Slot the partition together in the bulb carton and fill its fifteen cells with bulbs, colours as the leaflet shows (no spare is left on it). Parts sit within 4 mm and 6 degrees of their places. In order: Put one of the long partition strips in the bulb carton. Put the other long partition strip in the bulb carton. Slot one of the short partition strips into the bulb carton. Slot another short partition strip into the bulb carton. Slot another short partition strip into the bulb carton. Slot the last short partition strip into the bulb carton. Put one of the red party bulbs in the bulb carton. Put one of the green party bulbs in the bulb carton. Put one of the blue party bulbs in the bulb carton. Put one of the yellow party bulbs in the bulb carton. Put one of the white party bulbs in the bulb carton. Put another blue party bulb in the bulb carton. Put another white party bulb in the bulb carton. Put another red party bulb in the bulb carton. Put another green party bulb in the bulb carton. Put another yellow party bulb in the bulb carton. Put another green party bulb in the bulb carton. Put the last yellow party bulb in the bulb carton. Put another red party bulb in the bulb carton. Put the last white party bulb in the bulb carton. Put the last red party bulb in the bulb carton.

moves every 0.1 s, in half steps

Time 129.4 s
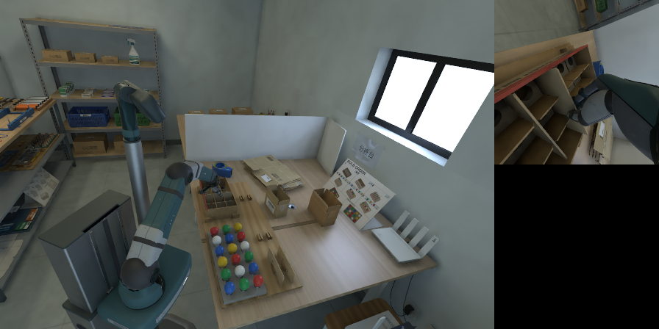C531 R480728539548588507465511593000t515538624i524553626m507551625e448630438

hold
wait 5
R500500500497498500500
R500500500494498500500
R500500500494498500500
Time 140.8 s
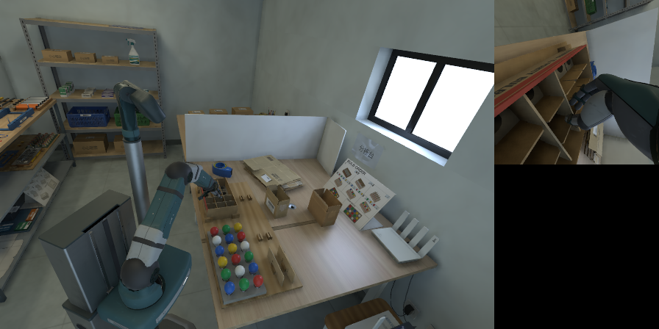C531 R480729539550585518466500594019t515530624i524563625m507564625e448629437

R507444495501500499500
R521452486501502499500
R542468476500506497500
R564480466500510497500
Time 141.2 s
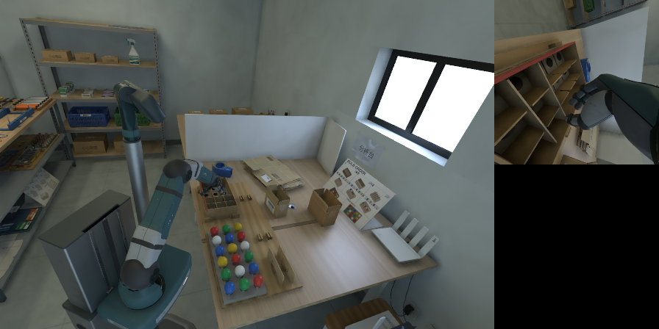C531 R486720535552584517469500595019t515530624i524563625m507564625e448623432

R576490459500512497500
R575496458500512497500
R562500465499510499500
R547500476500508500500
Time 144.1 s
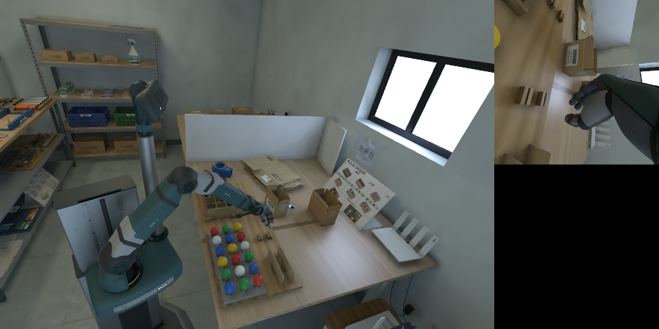C531 R550719474552583480536500593019t515530624i524563625m507564625e455621419

R500500500 B436504428
B432505424
R500500500 B429505422
B427506419
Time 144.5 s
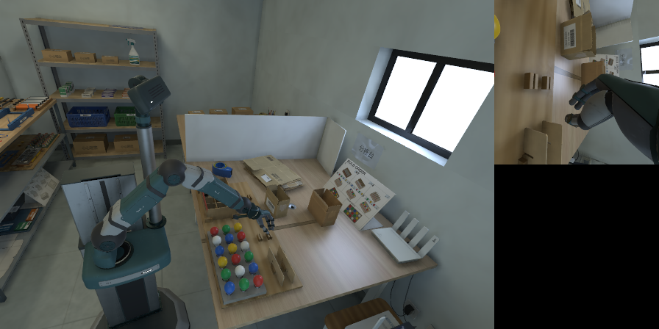C531 R548719462546583469556500583019t515530624i524563625m507564625e444621430

B427506419
B427506419
B427506421
B429505422
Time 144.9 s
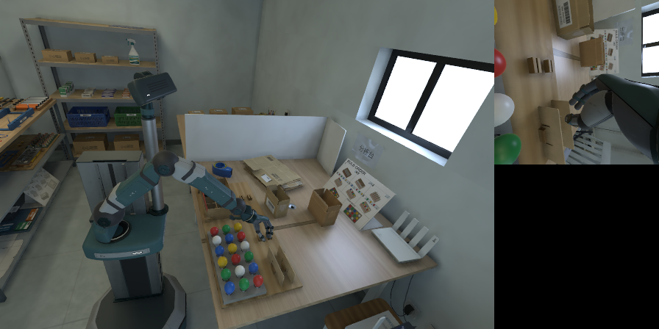C531 R543719450537583458575500566019t515530624i524563625m507564625e434621444

B432505425
B435505428
B439505432
B444504439
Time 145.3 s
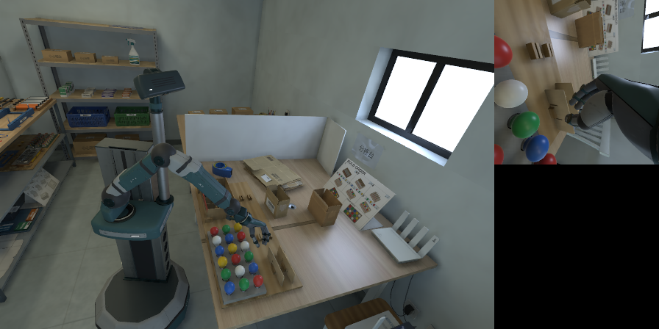C531 R537719441527583451587500548019t515530624i524563625m507564625e428621459

B449503445
R500500500 B455503451
B461503457
B469502466
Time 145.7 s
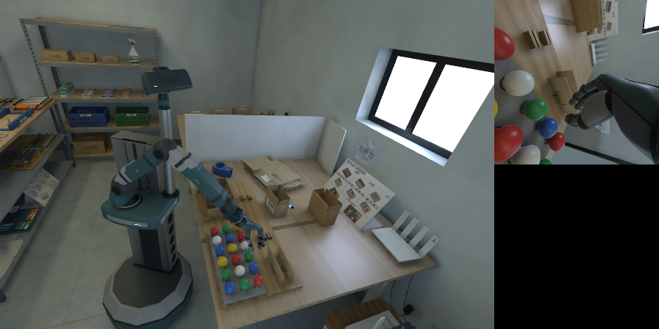C531 R531719435519583448594500534019t515530624i524563625m507564625e427621470

R500500500 B476502477
B484501485
R500500500 B491501492
hold
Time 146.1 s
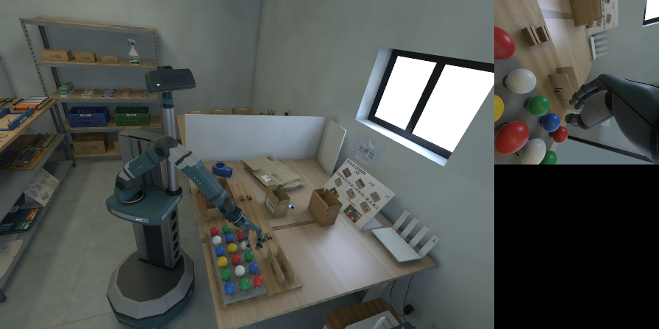C531 R529719435516583447596500529019t515530624i524563625m507564625e427621474

hold
hold
hold
hold
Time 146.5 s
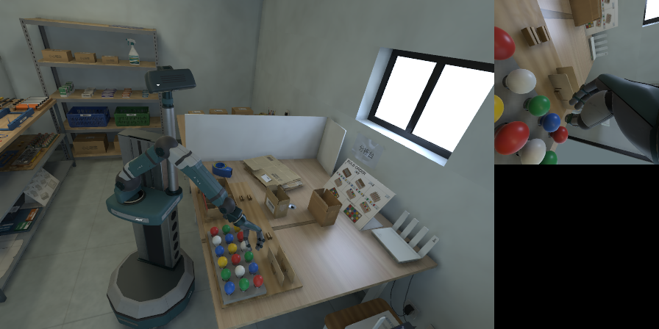C531 R529719434516583447596500529019t515530624i524563625m507564625e427621474

hold
hold
hold
hold
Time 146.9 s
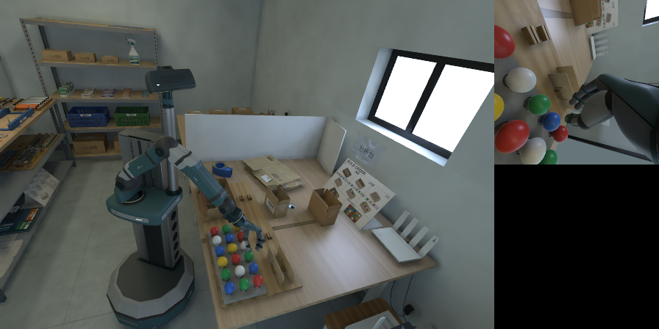C531 R529719434516583447596500529019t515530624i524563625m507564625e427621474

R514502498 B500500500
R531502496
R553506489500498500500
R570506487
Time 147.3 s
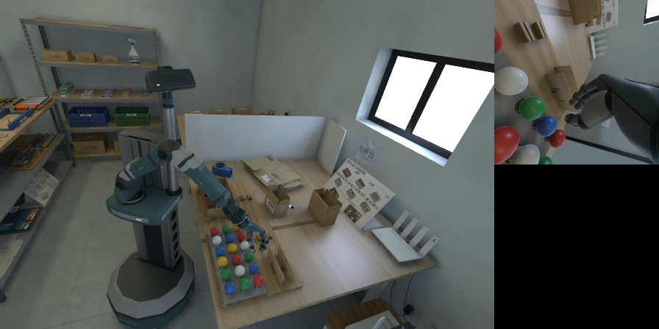C531 R535720433516583447596500530019t515530624i524563625m507564625e430625473

R577508486
R577510489500498500500
R571518489
R563528491
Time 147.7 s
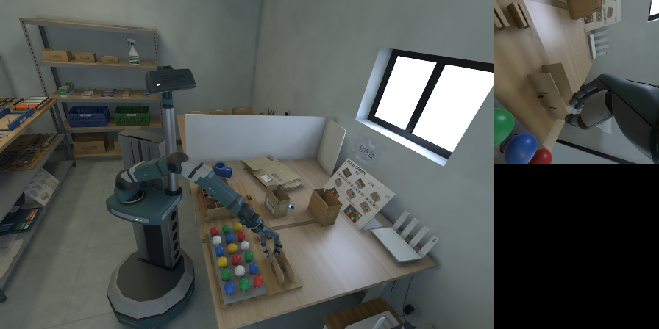C531 R551722430516583447595501531019t515530624i524563625m507564625e440639471

R546530493
R527524497
R513512499
hold
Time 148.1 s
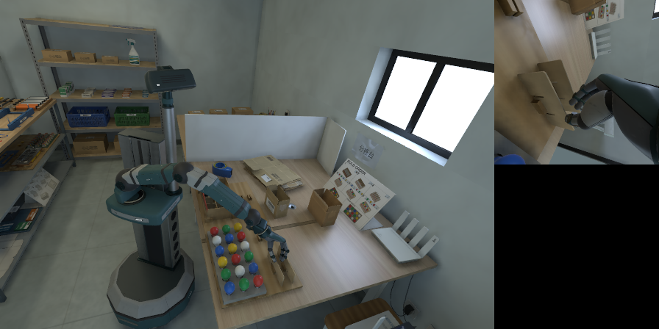C531 R558728428517583448595500531019t515530624i524563625m507564625e445649470

hold
R499498501500500500500
hold
R500502500
R496514498
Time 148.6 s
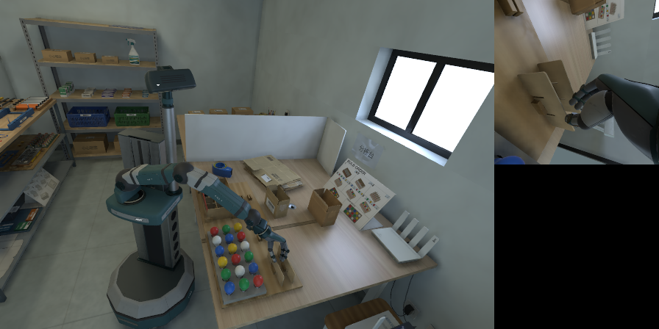C531 R558728429517583448595500531019t515530624i524563625m507564625e445649470

R493528495
R493534495
R497534497
R500522500
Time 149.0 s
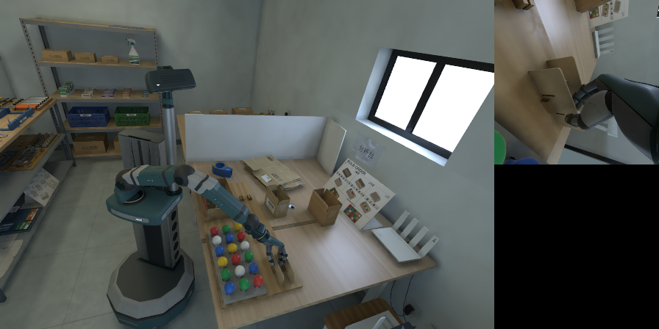C531 R557735428517583447595500531019t515530624i524563625m507564625e446651469

hold
hold
Rt500505500i500495500m500495500
hold
Rt500505500i500495500m500495500
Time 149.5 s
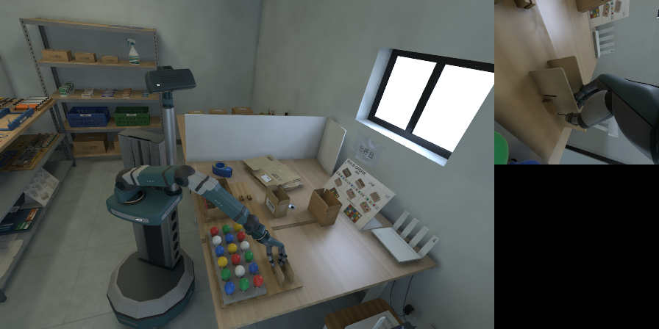C531 R557735428517583447595500531013t515533624i524560625m507560625e446652469

Rt500505500i500495500m500495500
Rt500505500i500495500m500495500
Rt500505500i500495500m500495500
Rt500505500i500494500m500494500
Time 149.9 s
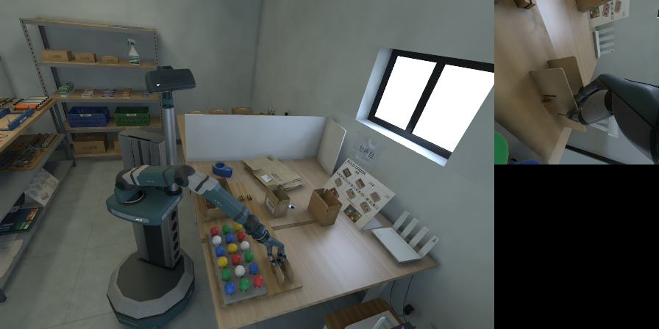C531 R557735428517583447595500531002t515538625i524555626m507555626e446652469

Rt500501500i500498500m500499500
Rt501508497i499496498m499497498
Rt502515494i498494496m499495496
R499498499t502519492i498492496m499492495
